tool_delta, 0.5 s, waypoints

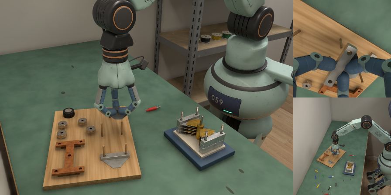R -64 404 588, 1 100 -5, 21 -5 -98, 13, tips 0 -19 133, 11 8 131, -10 8 131. Base. Camera 497, 2 52 86, 100 -3 0

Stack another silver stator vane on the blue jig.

R658515475501502469487t500505497i500497499m501496498 B500500500
